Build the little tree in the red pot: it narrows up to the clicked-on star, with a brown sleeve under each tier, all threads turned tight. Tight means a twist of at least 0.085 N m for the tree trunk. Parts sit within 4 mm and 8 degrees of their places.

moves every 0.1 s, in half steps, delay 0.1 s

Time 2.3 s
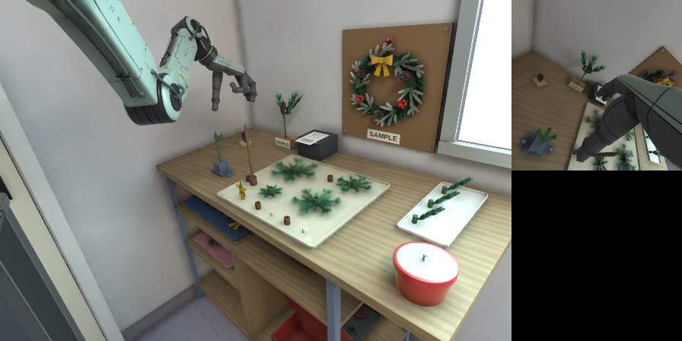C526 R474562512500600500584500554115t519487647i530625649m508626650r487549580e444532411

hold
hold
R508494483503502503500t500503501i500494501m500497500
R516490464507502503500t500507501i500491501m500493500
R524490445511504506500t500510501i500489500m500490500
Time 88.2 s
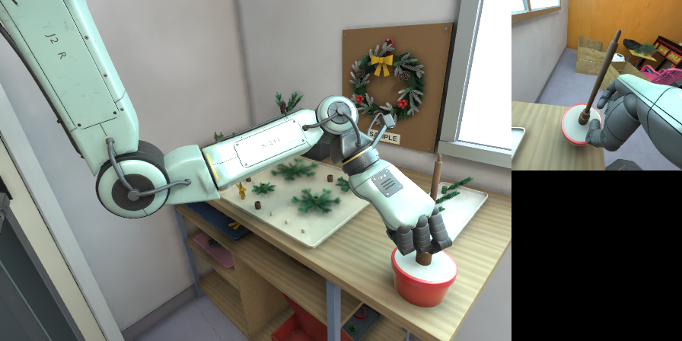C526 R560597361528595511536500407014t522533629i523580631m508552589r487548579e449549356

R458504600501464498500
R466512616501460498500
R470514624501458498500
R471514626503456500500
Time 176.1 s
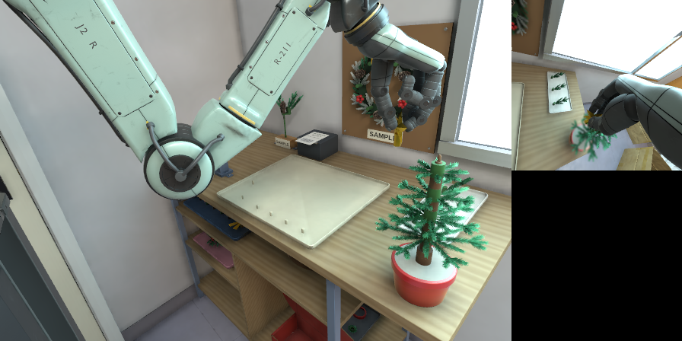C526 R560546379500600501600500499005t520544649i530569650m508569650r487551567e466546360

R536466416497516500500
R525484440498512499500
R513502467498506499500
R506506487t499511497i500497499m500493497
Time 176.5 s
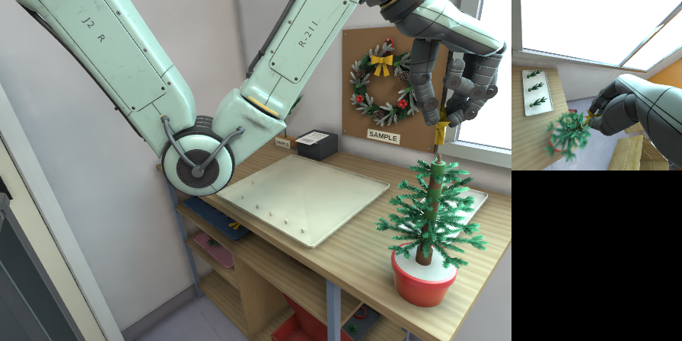C526 R567541362500600501599500488005t520544649i530569650m507568649r487551567e475543356

Rt499509497m500494497
hold
Ri499498499
hold
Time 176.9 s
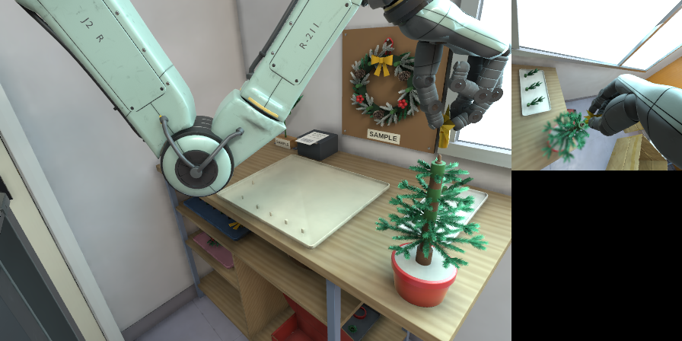C526 R568541362500600500599500488006t519543649i531568650m508568649r487551567e475543355

hold
R500508500506502502500
R502516501509502505500
R503514500507500503500
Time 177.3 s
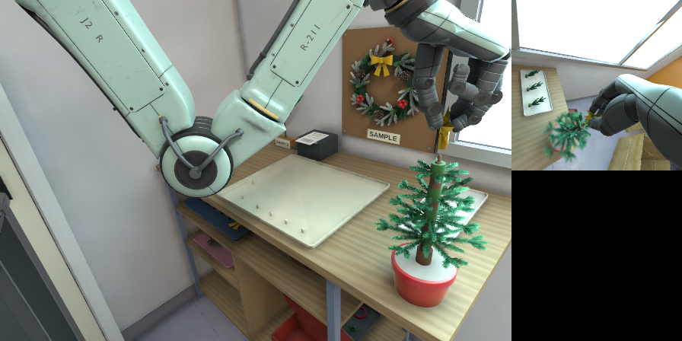C526 R568542362499600503599502487006t520544649i530569650m508568649r487551567e475543355

R502508501
R500508500
R499508502
R500508500
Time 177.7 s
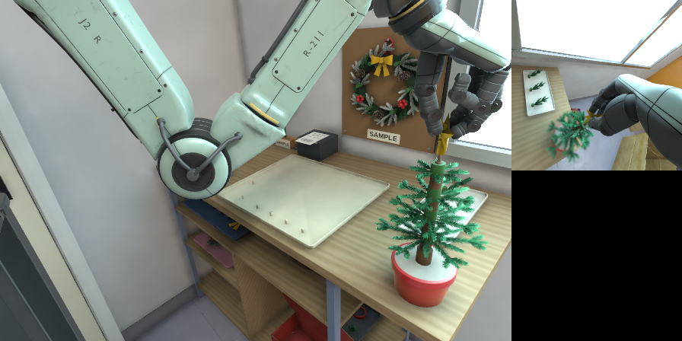C526 R568545362498600505599503488006t520544649i530569650m508568649r487551567e475543355

R500508500
R500508500t499511497i500496499m500493497
Rt499512497
R500508500t499512496
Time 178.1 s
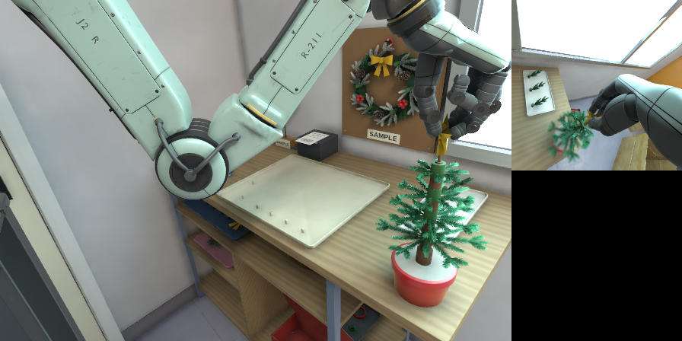C526 R568545362498600505599503488005t520543649i531568649m508568649r487551567e474544354

hold
hold
R500500500m499492497
R500492500
R503486500
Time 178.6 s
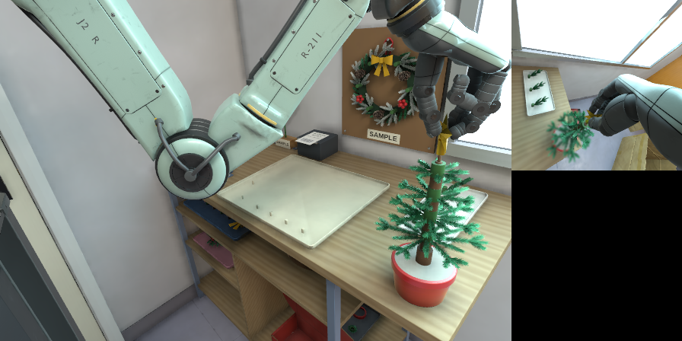C526 R568545362498600505599503488005t520543649i531568650m508568649r487551567e474544354

R500482500t498509497i500498499m500494497
hold
R500496500
Rt499509498
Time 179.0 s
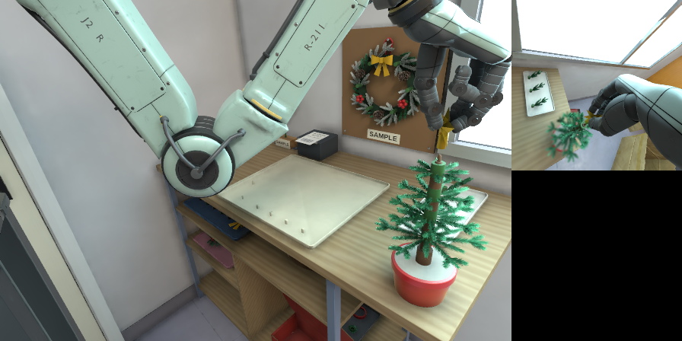C526 R568542362498600505599503488006t519543649i531568649m508568649r487551567e476543355

R500500500
hold
hold
R499504502492500501500
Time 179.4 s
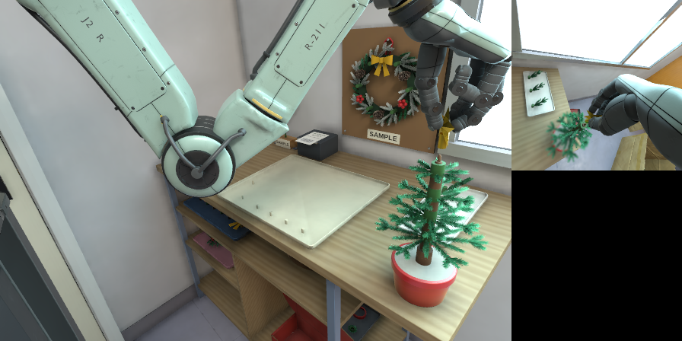C526 R568542362498600505599503488006t519543649i531568649m508568649r487551567e476543355

R499510504485500503500
R498510506488500503500
R500508503
R500508500500500500500
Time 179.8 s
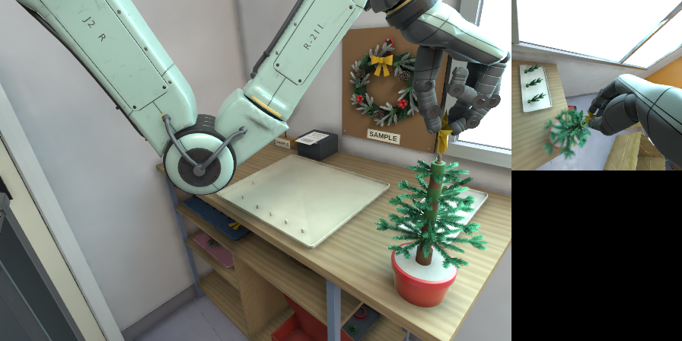C526 R567543362496600498599503487006t519543649i531568649m508568649r487551567e476543356

R498508499
R498508499
R500508500
hold
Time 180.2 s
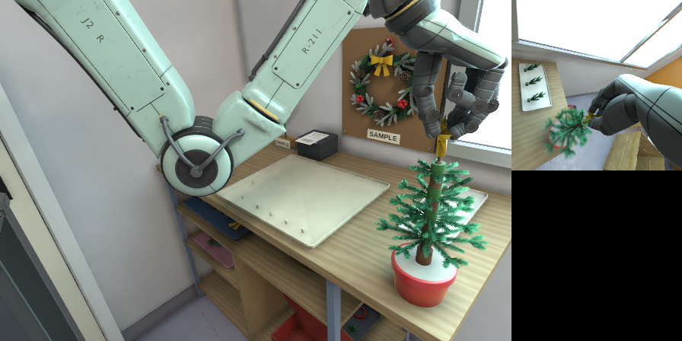C526 R567545362496600498599503487006t519543649i531568649m508568649r487551567e475543356

hold
hold
R500504500
R500510500
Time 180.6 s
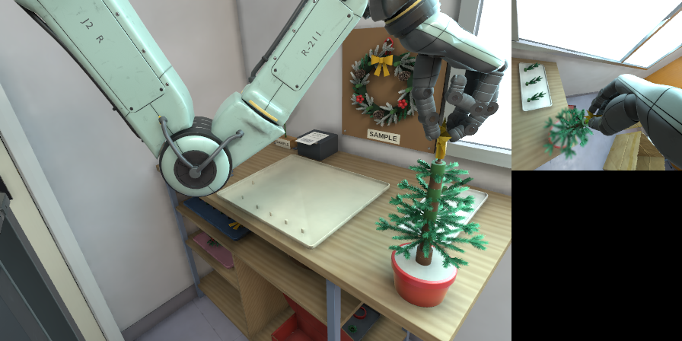C526 R567546362496600498599504487006t519543649i531568649m508568649r487551567e474543356

R500512500
R500512500
R499512502
R499516502t500511497i499498500m500493497
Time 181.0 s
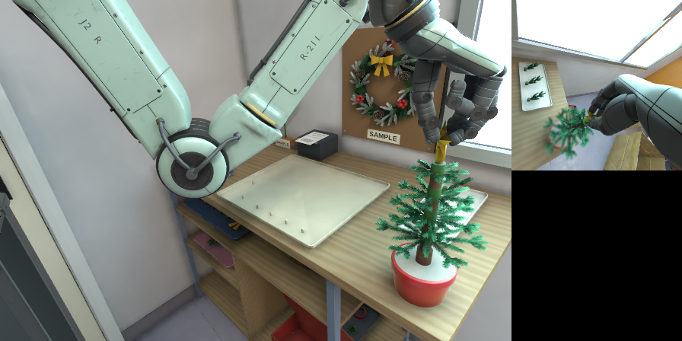C526 R568547362496600498599503487006t519543649i531568649m508568649r487551567e473544356

R500518500
R500520500t500513496i499497499m499492497
hold
Rt502514495i499495498m499494498
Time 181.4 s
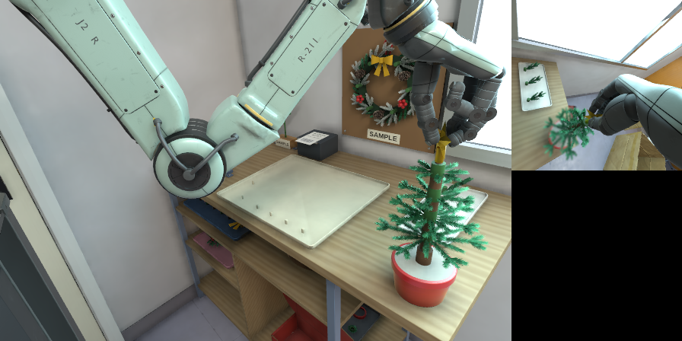C526 R567548362497600498599503487005t519544649i531568649m508568649r487551567e473544356

Rm500494498
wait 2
R500510500
R500504500
R502500501
R500496500
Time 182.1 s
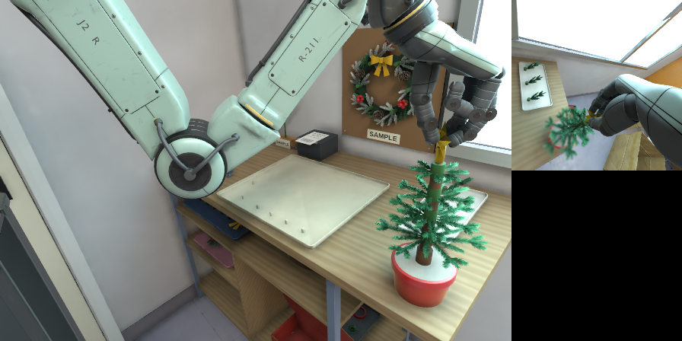C526 R567548362496600497599503487005t519544648i531568649m508569649r487551567e473544356

R500496500
R500494500t501511497i499496499
Rt501512496m500493497
Rt501513496i499495498m500492497
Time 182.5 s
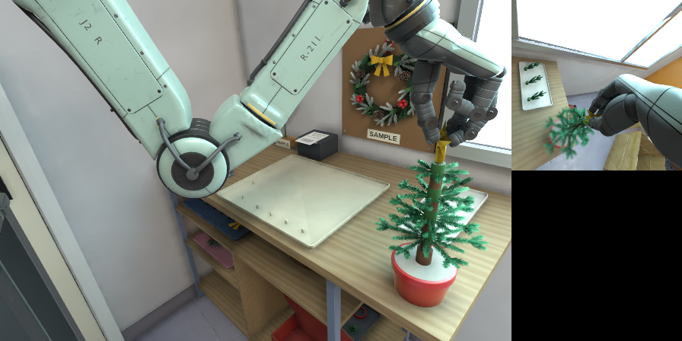C526 R567548362496600497599504487005t520544648i531569650m508569650r487551567e473544356

hold
hold
R499498502501500496500t500507498i500497499m499496498
R499500502501500493500t499500500i500500501m500500499
R497500500499500494500t500499500i500501500m500501500
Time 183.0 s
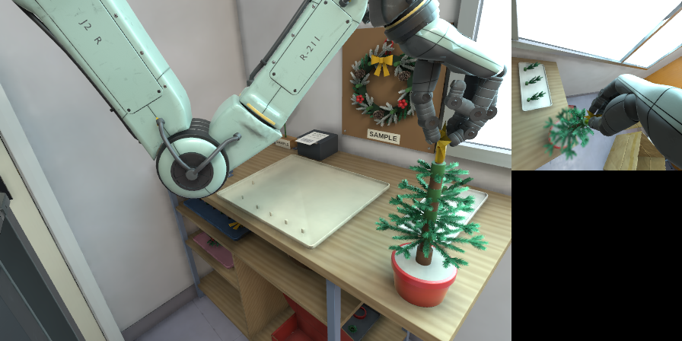C526 R568547362497600498599502487006t520544649i531568649m508569650r487551567e473544356

R499498502i500501500m500501500
R500484500i500501500m500501500
R501466498t500499500i500502500m500502500
R499454494t500495500i500505500m500505500r500499502
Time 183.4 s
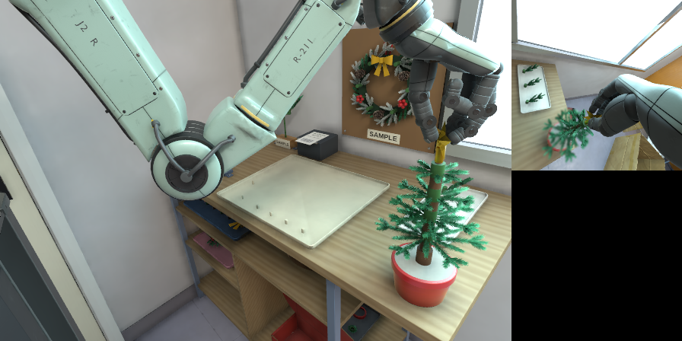C526 R567545362500600497599500487009t520542649i531570650m508570650r487551567e473544356

R497452488t500492500i500508500m500508500r500499506
R495452465t500489500i500511500m500510500r500498509
R492456443t500489500i500511500m500511500r500498508
R490460426t500488500i500511500m500511500r500499506
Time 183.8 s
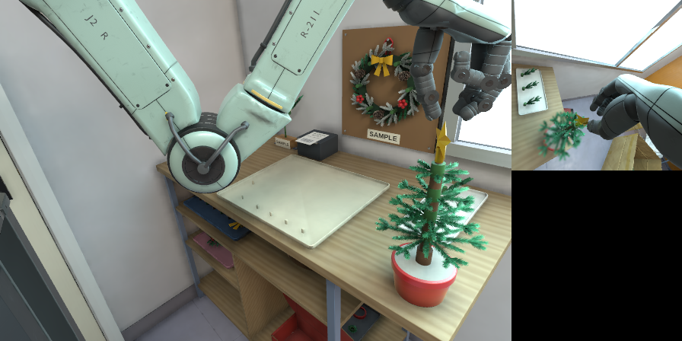C526 R567536359500600497599500487024t520535649i531578650m508578650r487550573e479542355

R490466420t500491500i500509500m500509500
R493474433t500494500r500500502
R495484455
R496492479
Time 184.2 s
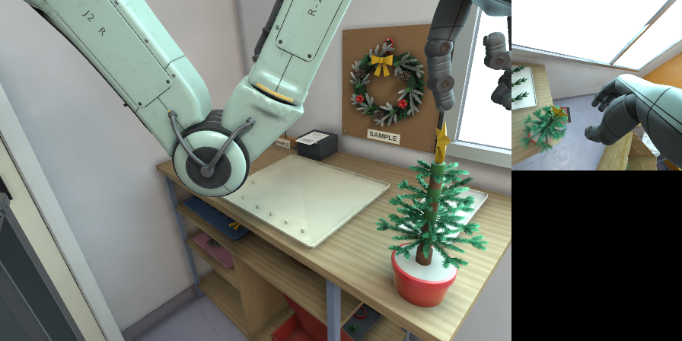C526 R565528343500600498599500487048t519523649i531590650m508590650r487549579e483540348

hold
hold
R500500500
hold
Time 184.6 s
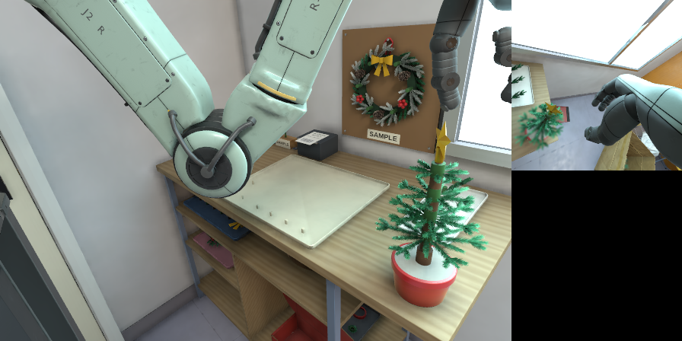C526 R564527340500600498599500487049t519522649i531591650m508591650r487548579e484539347

hold
hold
hold
hold
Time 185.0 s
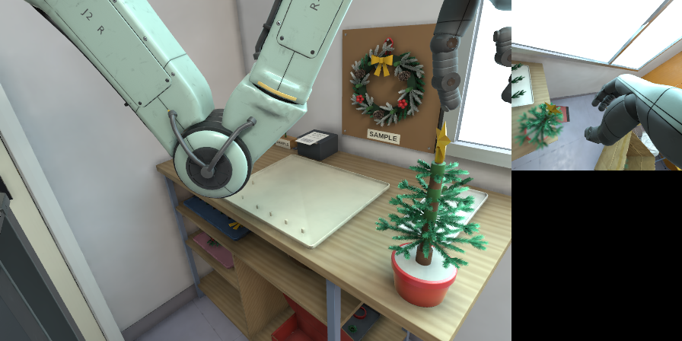C526 R565527340500600497599500487049t519522649i531591650m508591650r487548579e484539347

hold
hold
hold
hold
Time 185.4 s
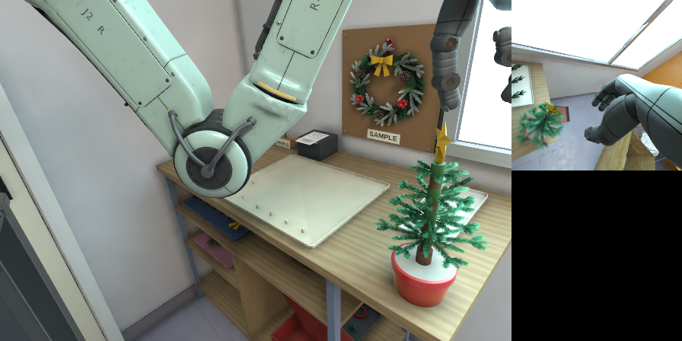C526 R565527340500600497599500487049t519522649i531591650m508591650r487548579e484539347

done
